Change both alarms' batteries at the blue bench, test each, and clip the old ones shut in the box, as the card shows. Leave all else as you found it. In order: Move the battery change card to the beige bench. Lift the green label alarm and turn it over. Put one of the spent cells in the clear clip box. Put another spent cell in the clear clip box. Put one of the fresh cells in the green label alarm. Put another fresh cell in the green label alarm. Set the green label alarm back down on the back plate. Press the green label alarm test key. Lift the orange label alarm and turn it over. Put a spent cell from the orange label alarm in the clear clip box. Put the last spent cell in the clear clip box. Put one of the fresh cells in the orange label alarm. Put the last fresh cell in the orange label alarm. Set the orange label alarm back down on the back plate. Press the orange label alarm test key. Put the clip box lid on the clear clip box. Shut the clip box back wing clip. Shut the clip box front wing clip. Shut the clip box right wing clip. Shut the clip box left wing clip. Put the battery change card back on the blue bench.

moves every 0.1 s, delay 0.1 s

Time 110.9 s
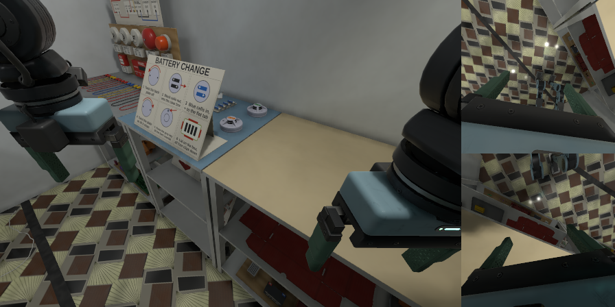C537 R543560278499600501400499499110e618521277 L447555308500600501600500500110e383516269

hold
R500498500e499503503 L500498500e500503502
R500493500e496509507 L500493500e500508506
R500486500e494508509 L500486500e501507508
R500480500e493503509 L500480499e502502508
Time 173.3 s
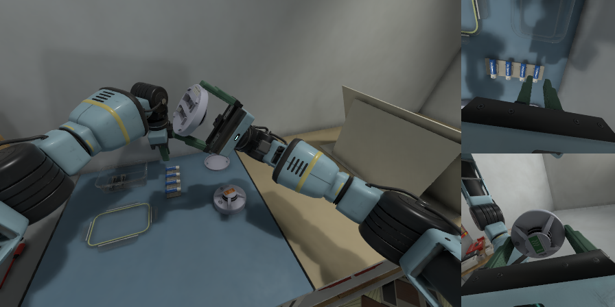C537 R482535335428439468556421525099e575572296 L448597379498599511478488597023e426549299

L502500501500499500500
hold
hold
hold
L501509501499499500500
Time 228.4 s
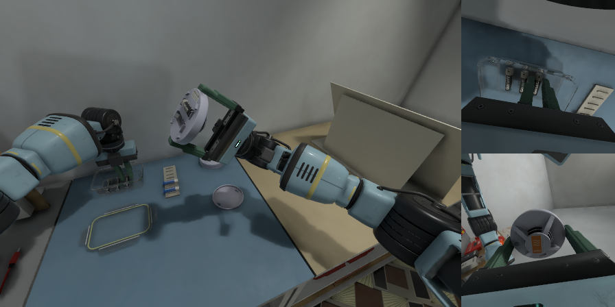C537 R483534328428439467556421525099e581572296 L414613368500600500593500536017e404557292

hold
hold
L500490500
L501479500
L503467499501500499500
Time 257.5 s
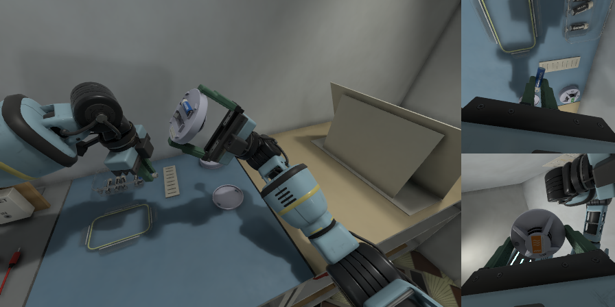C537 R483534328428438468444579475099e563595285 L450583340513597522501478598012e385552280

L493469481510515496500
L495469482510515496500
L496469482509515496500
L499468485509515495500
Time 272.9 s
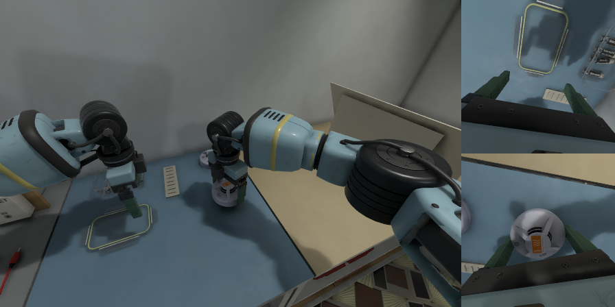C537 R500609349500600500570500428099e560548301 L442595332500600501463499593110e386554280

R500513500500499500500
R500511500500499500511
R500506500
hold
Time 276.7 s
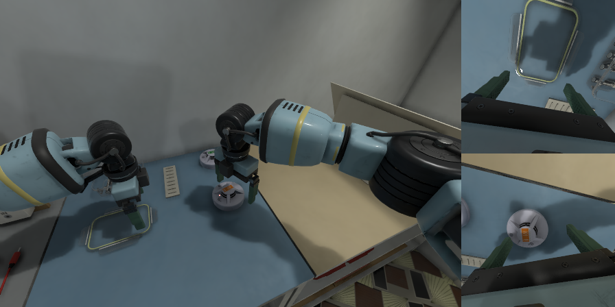C537 R506600344500600500576500435110e571543301 L442607330500600500462500592110e385559278

R524478491499481500500 L500518500
R524479491499481500500 L500513500500500500460
R524478491500481500500 L500507500500500500460
R524479491500482500500 L500502500500500500460
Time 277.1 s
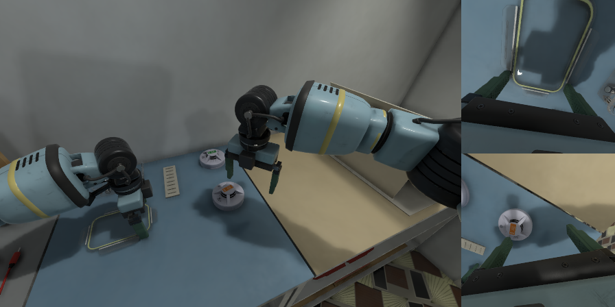C537 R517590340499600500591500458110e582538299 L441615330500600500462500592109e385563277

R524479491499482500500 L500502499500500500490
R524479491499481500500 L500502499500500500490
R524479491499481500500 L500502499499500500490
R524479491499482500500
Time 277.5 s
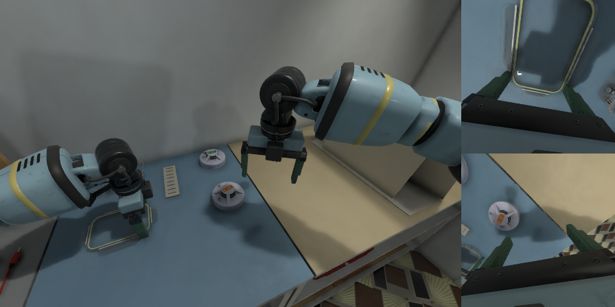C537 R527580336499600500599501486110e593534296 L441616330500600500462500592105e385563277

R523478492500482500500
R523479491500481500500
R524479491500481500500
R524479491500482500500
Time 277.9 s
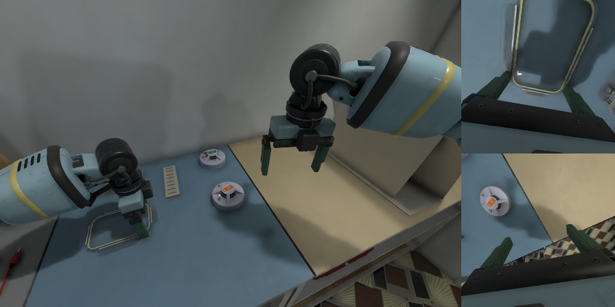C537 R538571332500600500599500515110e602531292 L441616330500600500462500592105e385563277

R524479491499482500500e517486487
R524479492499481500500e518482484
R524478492500481500500e517481483
R524478491500482500500e516483483
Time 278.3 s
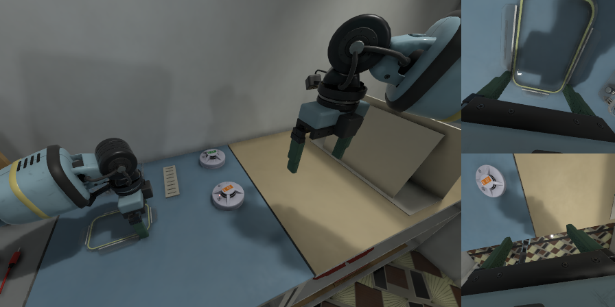C537 R549561328499600500591501542110e610525286 L441615330500600500462500592105e385563277

R524479491499482500500e515487484
R524479491499481500500e514488484
R524479491500481500500e513487483
R523479492500482500500e512491485
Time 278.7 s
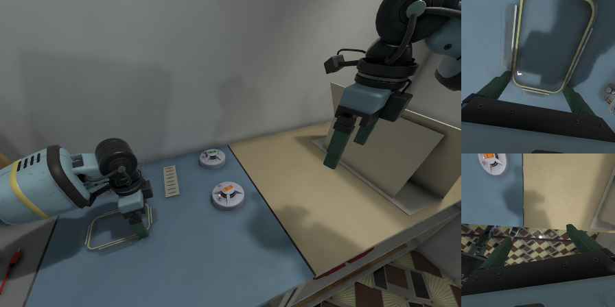C537 R559552324500600500575501566110e617519279 L441616330500600500462500592105e385563277

R519483493500485500500
R514487495500489500500
R508494497
hold
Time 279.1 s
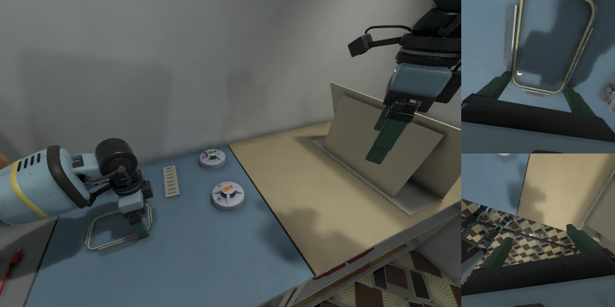C537 R568544321500600500558500582110e622517273 L441616330500600500462500592105e385563277

R500500500499500500500
hold
hold
L500492500
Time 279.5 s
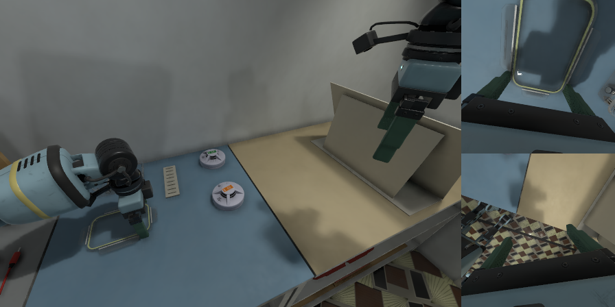C537 R568544321499600499557501582110e622517273 L441616330500600500462500592105e385563277

L500480500
L499467503
R500500500 L497463508
L491471523501500501500
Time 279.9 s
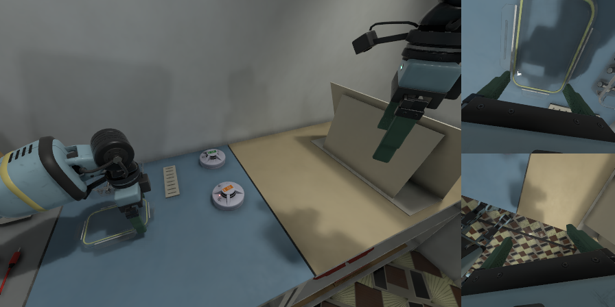C537 R568544321500600499557501582110e622517273 L441608330500600499462501592105e385560278

L485484538502501502500
L482493546502501503500
L481497549502501503500
R500500500 L481498549502502503500
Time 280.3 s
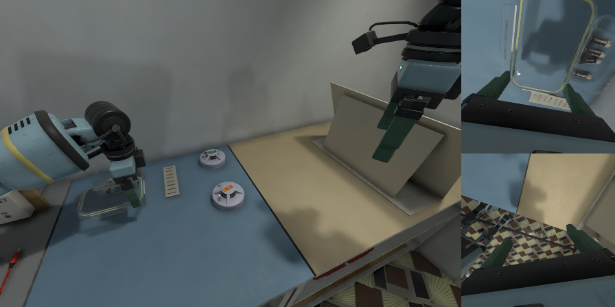C537 R568544321500600499557501582110e622517273 L436599345498600501462498593105e390555283

L481497548503502503500
L484498540
L488499529502501502500
L493500516
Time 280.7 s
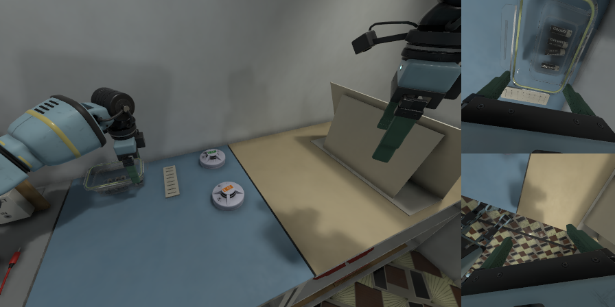C537 R568544321500600499557501582110e622517273 L428598364495600503464495593105e402552291

hold
hold
hold
hold
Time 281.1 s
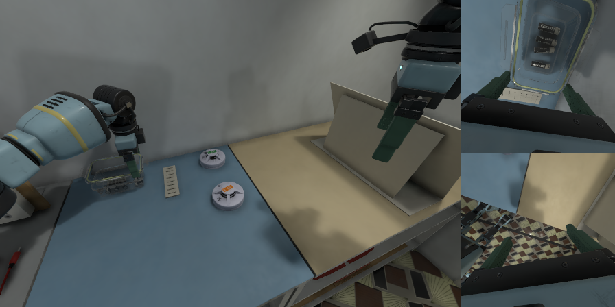C537 R568544321500600499557501582110e622517273 L426597369494600504465494594105e406551293

hold
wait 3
L501506499
L501512499
L500515500
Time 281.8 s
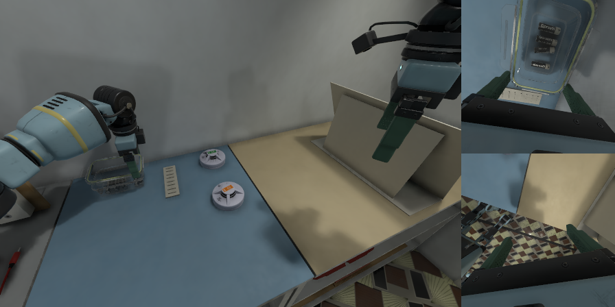C537 R568544321500600499557501582110e622517273 L426599368494600504465494594105e406551293

L500514500501500500500
L501511500
L500508500
hold
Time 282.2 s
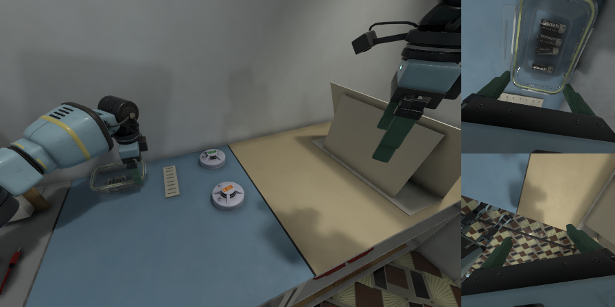C537 R568544321500600499557501582110e622517273 L426604368494600505465493594105e405554293

hold
hold
L500500501
L499497501
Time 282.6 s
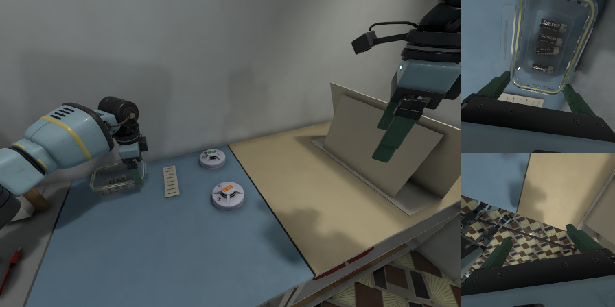C537 R568544321500600499557501582110e622517273 L426605368494600505465494594105e405554293

L498497500
L496498498
L496499498
L496500498
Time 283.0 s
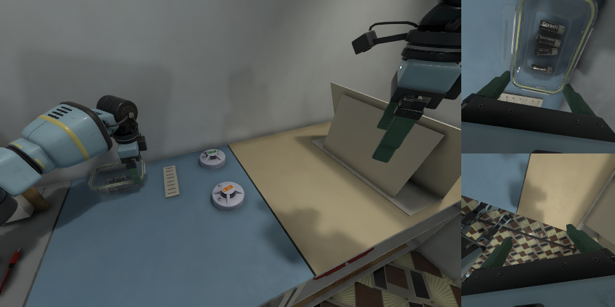C537 R568544321500600499557501582110e622517273 L426604368493600505465493593105e404554292

L497500499500500499500
L499500500501500498500
L500500500501500498500
L500500500501500498500
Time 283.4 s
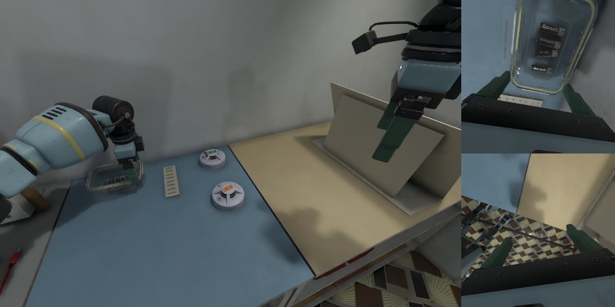C537 R568544321500600499557501582110e622517273 L424604368495600506465493593105e403554291

L499500502
L499501503
L499500504
L499500504
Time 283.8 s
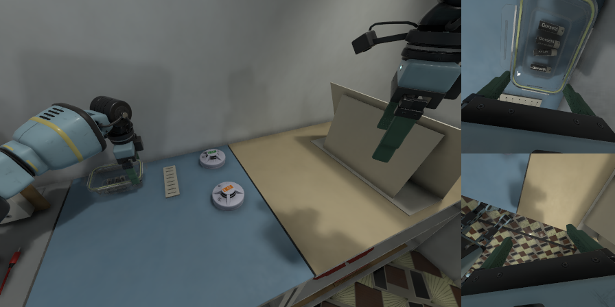C537 R568544321500600499557501582110e622517273 L424604368497600507465493593105e403554291

L499501502498500499500
L500502500496500498500
L500502500496500498500
L500502500496500499500
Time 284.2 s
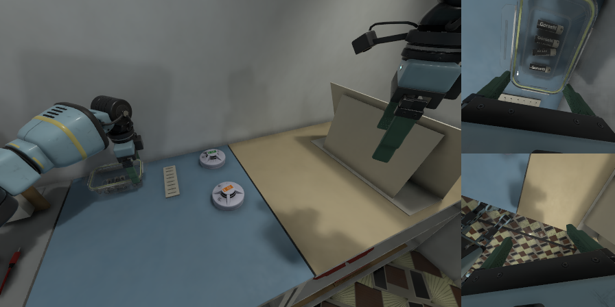C537 R568544321500600499557501582110e622517273 L424604369499600504465496594105e405554293

L500503500498500499500
L500503500
hold
L501501499
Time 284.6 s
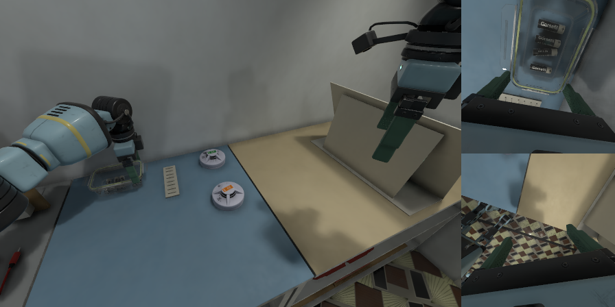C537 R568544321500600499557501582110e622517273 L424605369500600500465500594105e408554294

L504501495
L507501490
L511501485
L515501481
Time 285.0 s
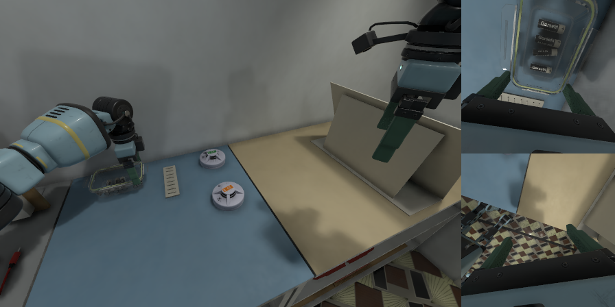C537 R568544321500600499557501582110e622517273 L425605367500600500465500594105e405555293

L516501479
L516501478
L516501478
L516501479
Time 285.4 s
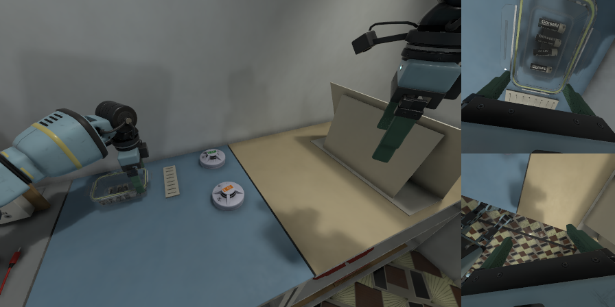C537 R568544321499600499557501582110e622517273 L432605358500600500465500594105e398557289

L513501483
L510501488
L505501494
L502501498500500500510
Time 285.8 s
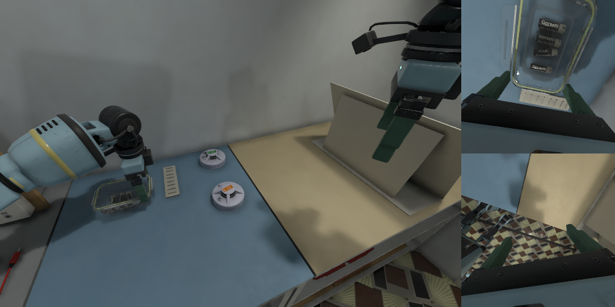C537 R568544321499600499557501582110e622517273 L438605351500600500465500594105e395558287

hold
hold
hold
hold
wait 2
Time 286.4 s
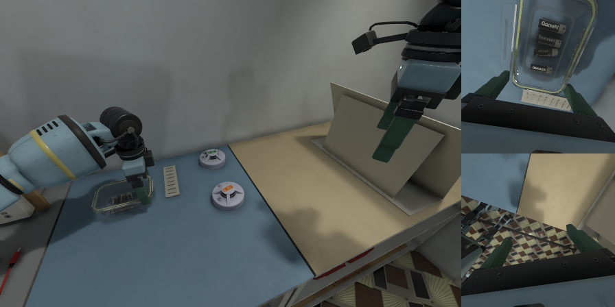C537 R568544321500600499557501582110e622517273 L438605350500600500465500594110e395558286

hold
L500499501
L500494501
L500489500
L500480500e499486502
L500473500e500483503
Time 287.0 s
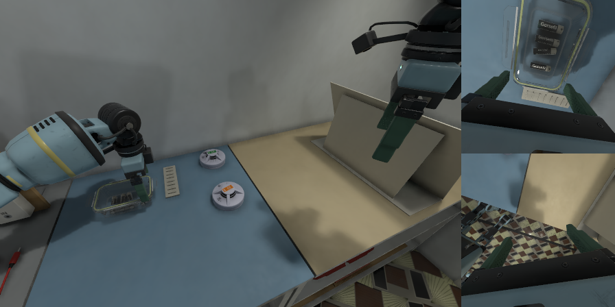C537 R568544321500600499557501582110e622517273 L438602350500600500465500594110e395557287

L500473500e501488502
L500479500
L500488500
hold
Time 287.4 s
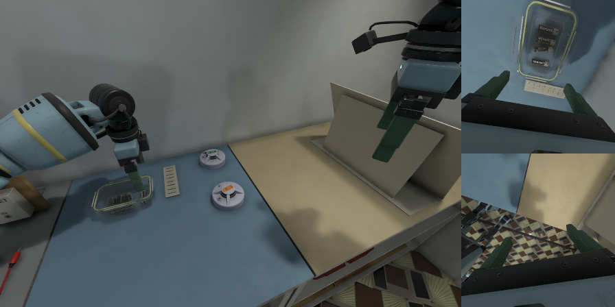C537 R568544321500600499557501582110e622517273 L438592350500600500465500594110e395552287

hold
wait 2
L489506501497499499489
L476512502493499497468
L463517502489500496500
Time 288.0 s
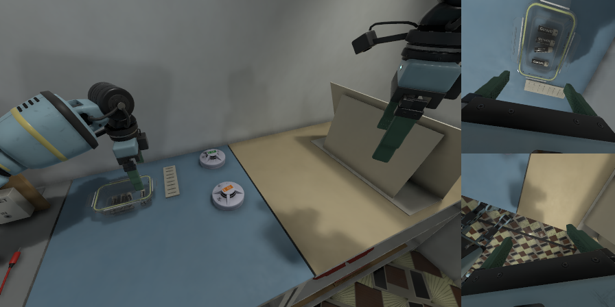C537 R568544321499600499557501582110e622517273 L436592350500600499464501593109e395551287

L458520501488500495500
L472520500492500497500
L491516500
L501512499
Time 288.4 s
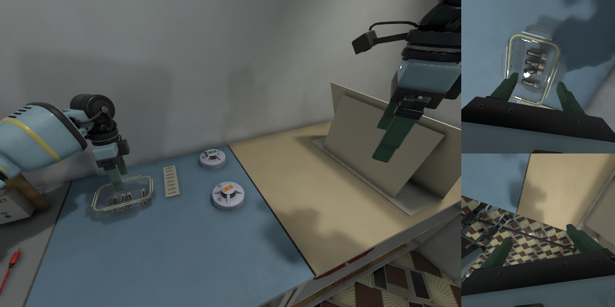C537 R568544321500600499557501582110e622517273 L422600351507598484465518592078e395554287

L501511499
L500509499
L501507499
L501503499
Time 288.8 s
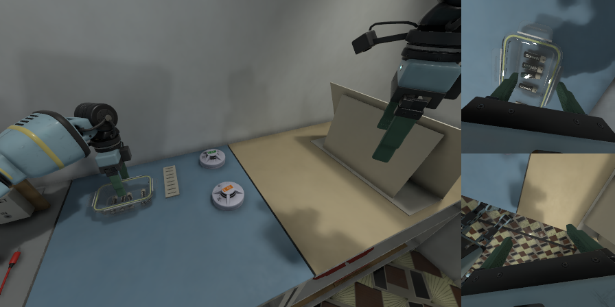C537 R568544321500600499557501582110e622517273 L422605350506598484465518592078e394556286

L501503499500500500480
hold
hold
hold
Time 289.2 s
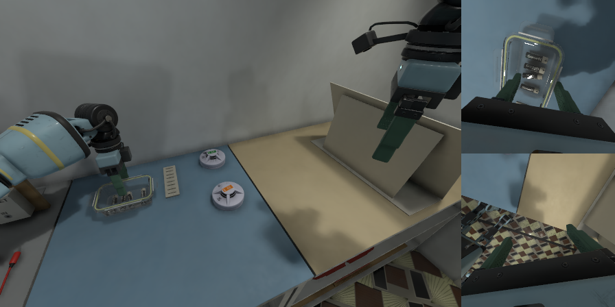C537 R568544321499600499557501582110e622517273 L422605350507598483465518592062e394556287

hold
L500504500
L500504500501500501507
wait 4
L499498502
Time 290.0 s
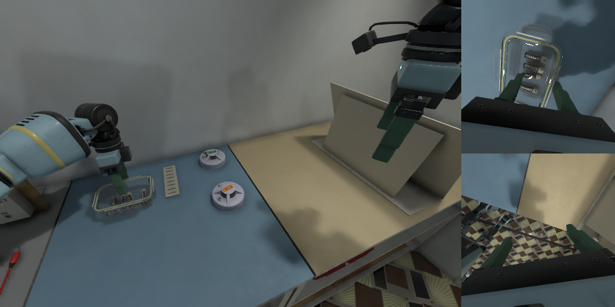C537 R568544321500600499557501582110e622517273 L422605350507598483465519592061e395556287

L499492503
L501486501
L503482498502500500506
L504488492507500502500
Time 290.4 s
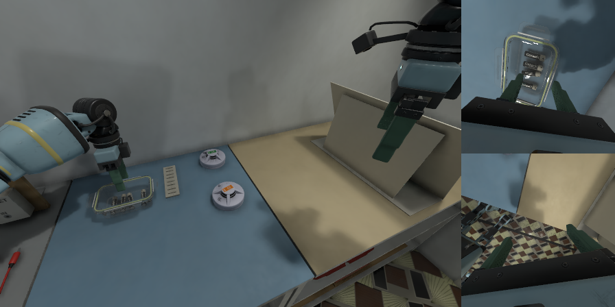C537 R568544321500600499557501582110e622517273 L422600350506598484465518592059e395555287

L506497485512500505507
L507501482514500505500
L507501481514500505507
L507500481514500505500
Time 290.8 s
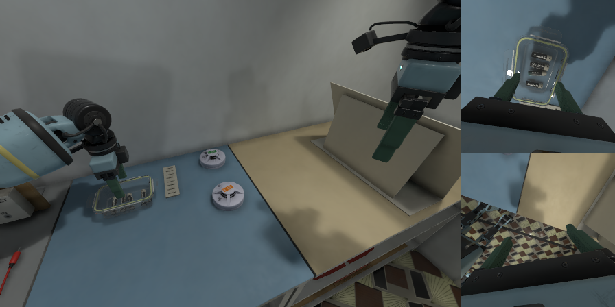C537 R568544321499600499557501582110e622517273 L425599344500600501464499593078e386555280

L507501482512500505500
L505506489507500503500
L502512497
L500514501
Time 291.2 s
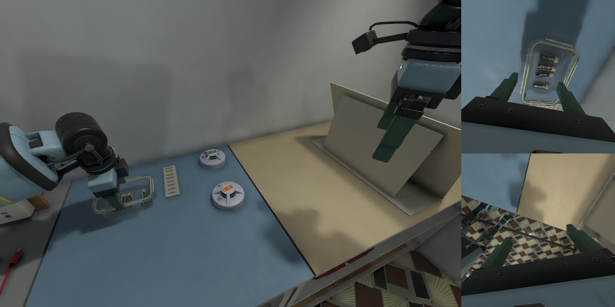C537 R568544321499600499557501582110e622517273 L427601338494598516465483592078e379556273

L499512501
L499509501
L499507501
L500504501
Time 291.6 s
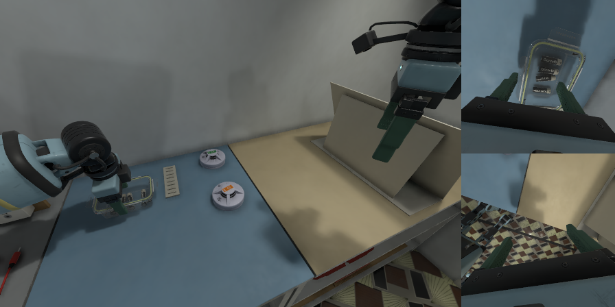C537 R568544321500600499557501582110e622517273 L427605339494599516465483592078e379558273

hold
hold
L500503500500501500480
hold
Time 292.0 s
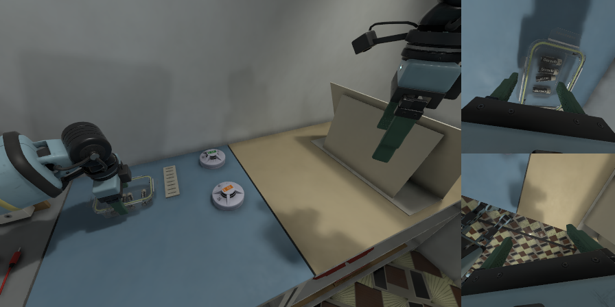C537 R568544321500600499557501582110e622517273 L427605339494598517465482592078e379558273

hold
hold
hold
hold
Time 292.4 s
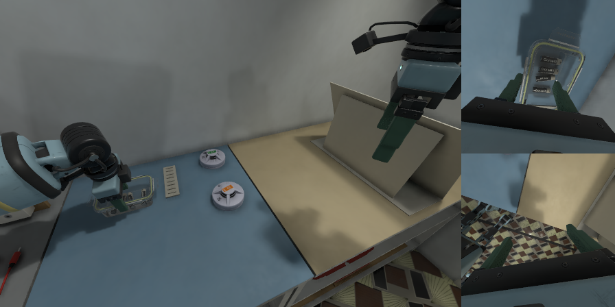C537 R568544321500600499557501582110e622517273 L427605339494598518465481592061e378558272

L500499498
L500492497
L500485499498500499500
L501482501498500499500
L506488505495501498500
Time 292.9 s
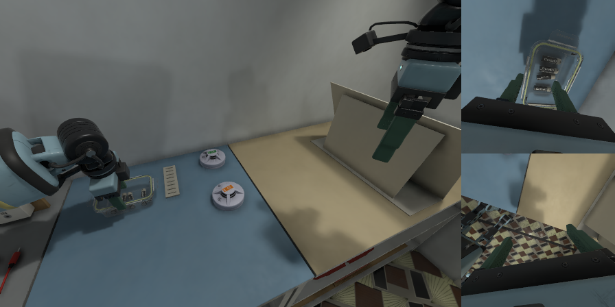C537 R568544321500600499557501582110e622517273 L427601338494598517465482592058e378556272

L511496509491501497500
L513499511489500496500
L512499511490501496500
L507500506494511498500
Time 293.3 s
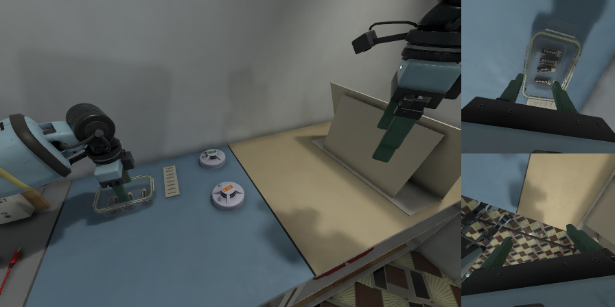C537 R568544321500600499557501582110e622517273 L431598341498600505466494594058e384555279

L502500501498524500500
L499500500500537500500
L500500500500548499500
L500501500500553499500e499496500
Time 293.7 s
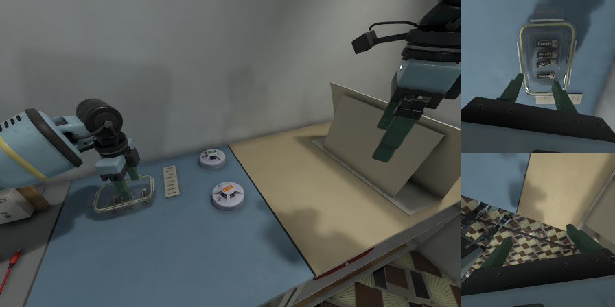C537 R568544321500600499557501582110e622517273 L433598343500600500499500600058e388555281

L500500500500552500500
L500499500500542500500
L500500501499532500506
L503501504498523502500
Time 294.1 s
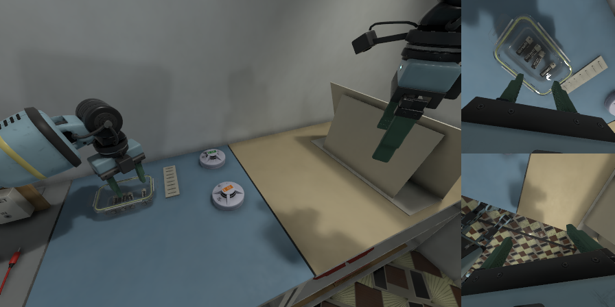C537 R568544321500600499557501582110e622517273 L433598343500600500566500575058e387554281

L506501507497517505507
L508501508496515507500
L507501509496515507506
L506501509496515507500
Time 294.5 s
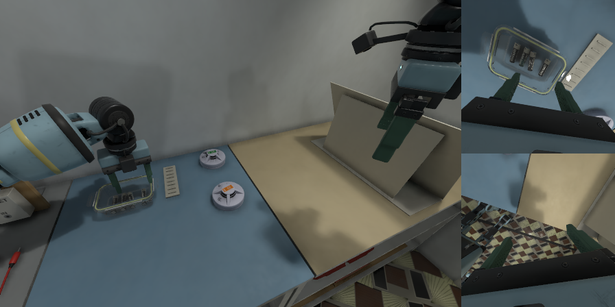C537 R568544321500600499557501582110e622517273 L435598346493600496585508552072e393553286

L506502508497513506500
L504507505498508504500
L501512502
L499513500
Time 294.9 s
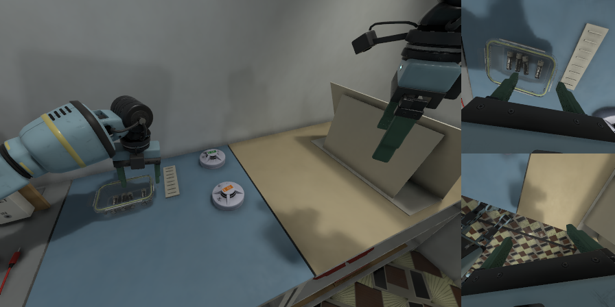C537 R568544321500600499557501582110e622517273 L437600349484598494592517534078e400552290

L498511499
L498509499
L499508499
L499505500
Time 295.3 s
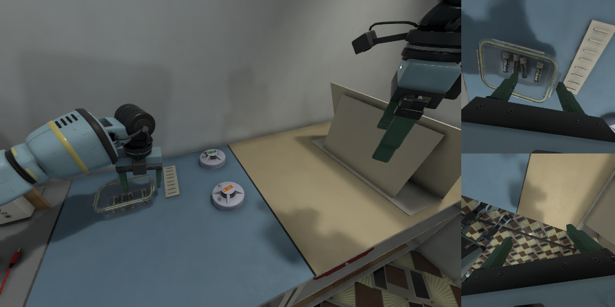C537 R568544321500600499557501582110e622517273 L437605349484598494592517534078e400554290

hold
hold
hold
L500503500500500499480
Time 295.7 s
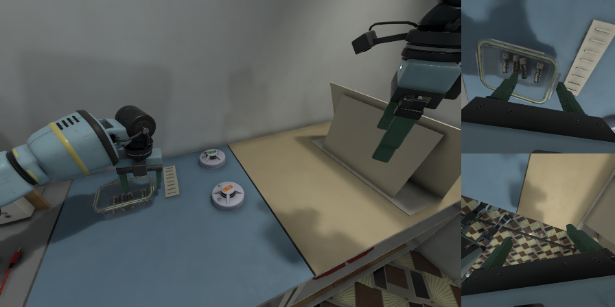C537 R568544321500600499557501582110e622517273 L436605349483598494592518534078e400554290

hold
hold
L500504500
hold
